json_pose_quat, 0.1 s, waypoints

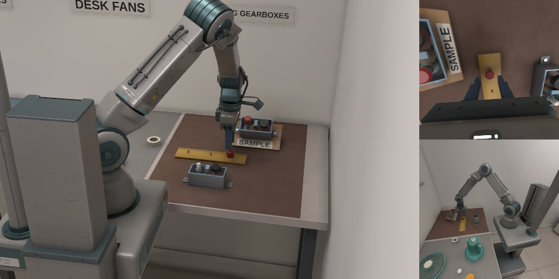R 497 -253 61, 1 0 -100, -100 4 -1, 39. Base. Camera -931 -413 856, 87 14 -48, 16 -99 0
{"arm": {"position": [0.497, -0.253, 0.061], "rotation": [0.004, -0.693, 0.721, -0.003], "gripper": 0.039}, "base": [0.000, 0.000, 0.000]}

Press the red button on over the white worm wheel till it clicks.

{"arm": {"position": [0.496, -0.255, 0.031]}}
